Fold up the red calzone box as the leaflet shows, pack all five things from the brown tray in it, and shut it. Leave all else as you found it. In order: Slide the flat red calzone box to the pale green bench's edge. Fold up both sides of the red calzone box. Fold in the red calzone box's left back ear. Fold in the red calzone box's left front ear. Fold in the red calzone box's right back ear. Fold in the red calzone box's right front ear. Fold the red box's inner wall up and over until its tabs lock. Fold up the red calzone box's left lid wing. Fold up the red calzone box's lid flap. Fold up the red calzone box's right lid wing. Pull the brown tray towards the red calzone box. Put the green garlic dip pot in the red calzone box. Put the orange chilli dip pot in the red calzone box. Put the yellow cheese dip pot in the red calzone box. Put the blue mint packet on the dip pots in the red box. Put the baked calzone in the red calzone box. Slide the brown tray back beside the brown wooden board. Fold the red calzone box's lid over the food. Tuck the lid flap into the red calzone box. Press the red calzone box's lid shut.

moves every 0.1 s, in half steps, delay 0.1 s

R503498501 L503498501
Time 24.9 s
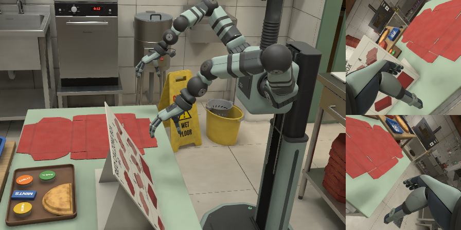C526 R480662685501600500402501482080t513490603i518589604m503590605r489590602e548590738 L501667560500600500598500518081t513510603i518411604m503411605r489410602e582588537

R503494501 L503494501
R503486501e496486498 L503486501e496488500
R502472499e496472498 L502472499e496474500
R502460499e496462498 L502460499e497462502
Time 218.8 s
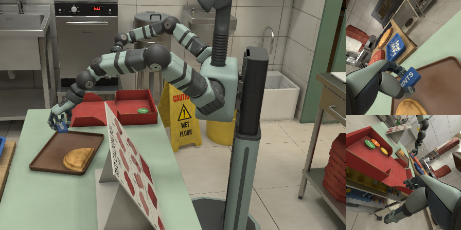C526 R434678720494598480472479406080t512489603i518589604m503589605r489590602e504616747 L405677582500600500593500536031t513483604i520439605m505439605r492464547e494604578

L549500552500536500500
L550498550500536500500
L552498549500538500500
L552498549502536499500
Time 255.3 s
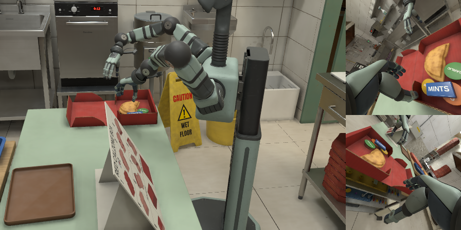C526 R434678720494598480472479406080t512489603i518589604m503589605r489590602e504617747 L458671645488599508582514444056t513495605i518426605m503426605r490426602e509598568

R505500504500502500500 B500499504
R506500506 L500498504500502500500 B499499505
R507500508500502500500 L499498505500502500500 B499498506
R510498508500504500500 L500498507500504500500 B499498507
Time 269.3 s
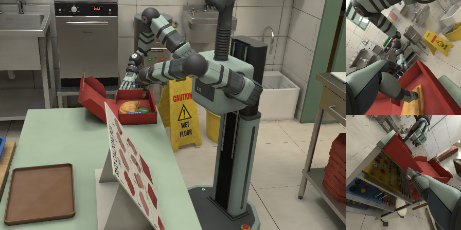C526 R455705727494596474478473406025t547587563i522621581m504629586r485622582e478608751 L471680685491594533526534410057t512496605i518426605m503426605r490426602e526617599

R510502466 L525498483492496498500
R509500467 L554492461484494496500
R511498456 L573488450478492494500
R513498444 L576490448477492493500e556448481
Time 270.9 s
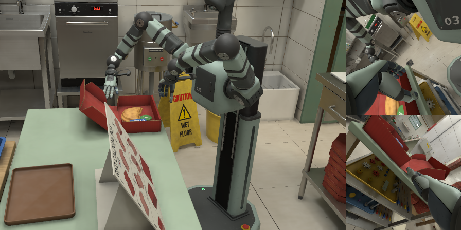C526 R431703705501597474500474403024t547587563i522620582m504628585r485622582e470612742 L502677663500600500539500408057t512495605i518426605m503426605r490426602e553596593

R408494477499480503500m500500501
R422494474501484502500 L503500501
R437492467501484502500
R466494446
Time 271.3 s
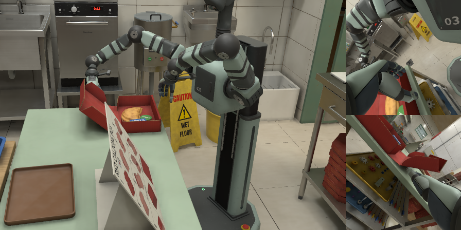C526 R412702700505597475515474405025t547587563i522620582m504629586r485622582e462629745 L502677663500600500539500408057t512495605i518426605m503426605r490426602e553596593

R499494419499496503500
R516494428m500500499
R511496468
hold
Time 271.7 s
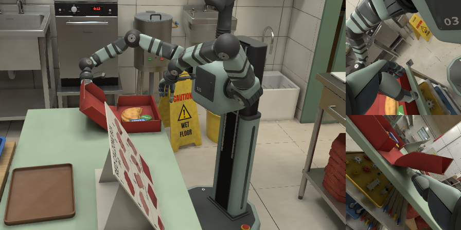C526 R411702687505597475519474405024t547587563i522620582m504628586r485622582e458633738 L502677662500600500539500408057t512495605i518426605m503426605r490426602e553596593

hold
hold
Rm500500501
R504496495
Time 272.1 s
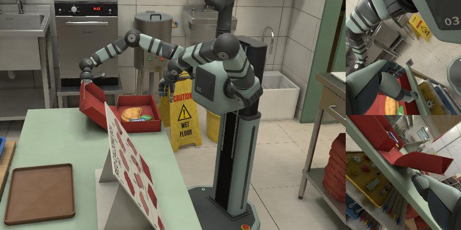C526 R410702687505597474518474405024t547587563i522620582m504628585r485622582e458632737 L502677663500600500539500408057t512495605i518426605m503426605r490426602e553596593

R504496495 L502500496
L502500496
hold
Rm500500499
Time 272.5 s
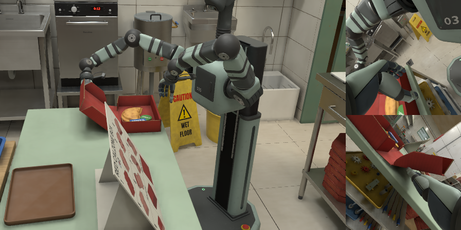C526 R411701687505597475519474405024t547587563i522620582m504628586r485622582e458632737 L502677662500600500539500408057t512495605i518426605m503426605r490426602e553596593

hold
Lt502499500i500498500
Lt522487500i501488498m500493501r500498500
Lt542466491i502474493m500478500r499488499
Lt546446476i504464484m500460492r498472494
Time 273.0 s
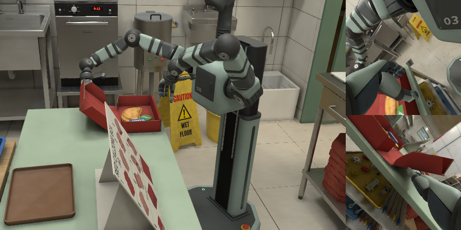C526 R411701687505597475519474405024t547587563i522620582m504628585r485622582e458632737 L502677662500600500539500408057t517494605i518424605m503425606r490426602e553596593

Rm500500501 Lt524436463i504468482m500457484r497464488
Lt495443463i503478483m500467481r496465481
Lt485465476i501488488
Lt488486491i500495495m501492493
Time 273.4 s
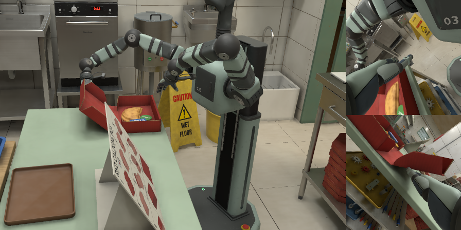C526 R411701687505597475519474405025t547587563i522620582m504629586r485622582e458632737 L502677662500600500539500408034t562429572i522385588m503379593r487389592e553596593

Lt492496500i500497497m501497497r500496496
R507502500497500499500m500500499 L506510503503498501500t496498500
R519512501490500499500 L512540512509494504500r500499499
R530522499485500497500 L518566519514490508500t499499499m500501500
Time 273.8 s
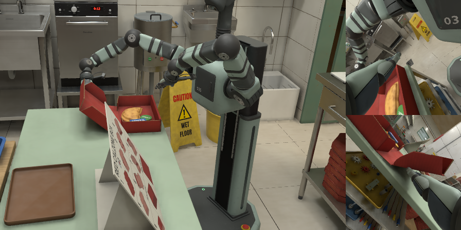C526 R411702687505596473518472406024t547587563i522620582m504628586r485622582e459633738 L502679663499600502540502408024t547413563i522379581m504373588r485378582e551597592

R532526500484500496500 L519574521514488508500t501500500m500501500
R531526501484498496500 L513574518513490506500m500497496
R529524502486498496500m500500501 L501574509509494504500
R526520501489500497500 L491564501e452560486
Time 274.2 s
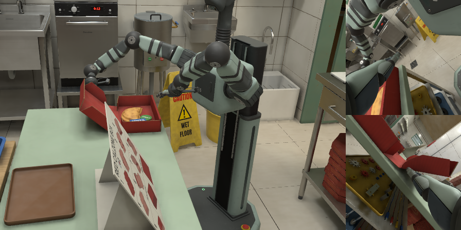C526 R417707687508593463518462409024t547587563i522620582m504628585r485622582e458637741 L505693667495599510546512412023t548413563i522379581m504376591r485378582e543604591

R518512499493500500500 L486536496t499500500e473538490
R513502499496500500500 L488512495501500502500
R513486502
R514474504503500501500m500500499 Lm500501500
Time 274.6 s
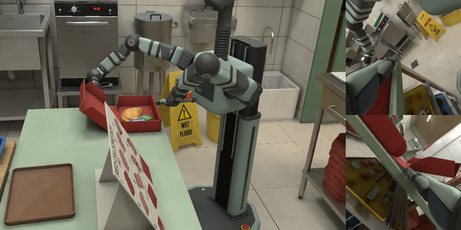C526 R420710687509590457517456412024t547587563i522620582m504628586r485622582e459638743 L502702667493599512547514413024t547413563i522379581m504374589r485378582e537613589

R515464503508498502500 Lm500497496
R519458505514498504500i501501499
R525456506516500504500
R527456507515500503500i501501498
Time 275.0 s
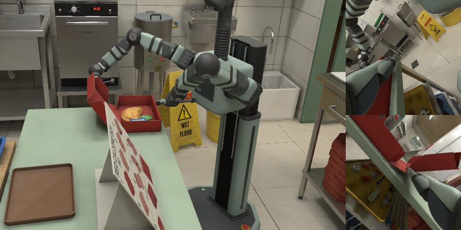C526 R423704688508592462518461410024t547587563i522620582m504628585r485622582e461629742 L502702667493599512547514413024t547413563i522379581m504374590r486378582e537613589

R528460509515500503500i502501498
R531464510514498504500 Lm500501500r497499499
R536470509508498502500m500500501
R539478507i504500500
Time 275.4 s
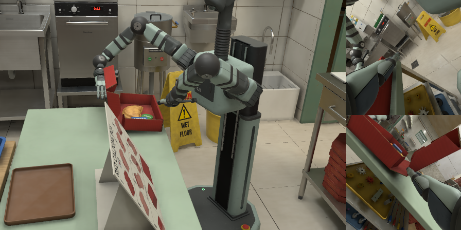C526 R428696690506596473519472406025t547587563i520620581m504628585r485622582e466615738 L502702667493599512547514413024t547413563i522379581m504374589r488379583e537613589

R539484507501498502500 Lm500495494
R541490506i507500501
R540494505i510499501 Lr491498498
R540498505i512499501m501500500 Lr489498497
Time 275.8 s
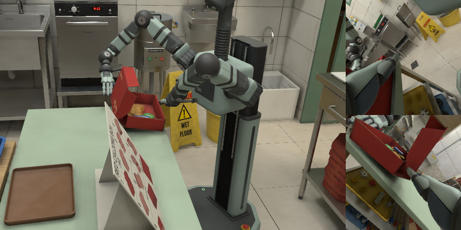C526 R435692692505596474517473405025t547587563i514621580m503629586r485622582e471608737 L503702667493599512546514412024t547413563i522379581m504375590r492380583e537613588

R535500505i512499501 Lr488498497
R530502503i511499501 Lm500501500
R520504502i511498502 Lm500498497
Ri510498503 Lm500501500
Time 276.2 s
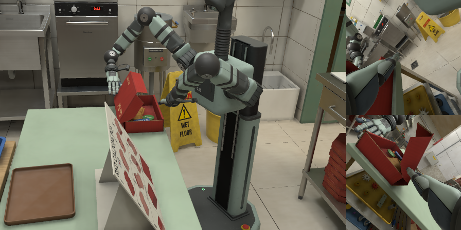C526 R441692693505596474517473405026t547587563i518623578m504629586r485622582e474604736 L502702667493599512546514412024t547413563i522379581m504374589r490380584e536613589

Ri511497504 Lm500496495r489497495
Ri511496504
Lr488497495
Ri512496505 Lr487497494
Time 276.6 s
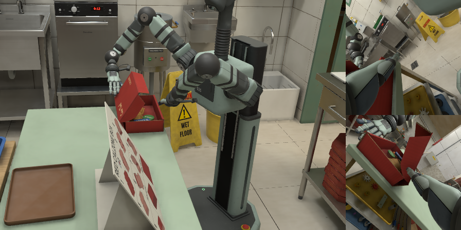C526 R441692693505596473517473405026t547587563i518624577m504629586r485622582e474604736 L502702667493599512545514412023t547413563i522379581m504375590r489380584e536613589

Ri512495506 Lr487497494
Ri513494506 Lr486497494
R501504497i513492508 Lr486497493
R486508496 Lr485498493
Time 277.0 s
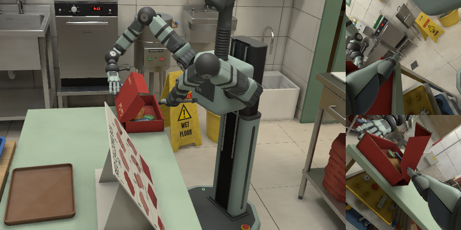C526 R441691693505596473517472405026t547587563i519623578m504629586r485622582e474604736 L503702667493599512545514412024t547413563i522379581m504374589r488379583e536613589

R474516495i514492507 Lr485498492
R471526494i511492507 Lr485497491
R473534493 Lr487497491
R479532496i508491508 Lr488496490
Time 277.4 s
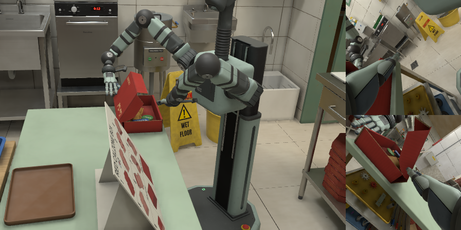C526 R436693692506596473518472406026t547587563i528622578m504629586r485622582e471608737 L503702667493599512545514412024t547413563i522379581m504374589r484379581e536613589

R492524498504498502500i506492508 Lr490498495
R508514502i505491508 L494496497r491499496
R521510504i504491509 L492496498r491499498
R526508505i504490510 L489496497r492499498
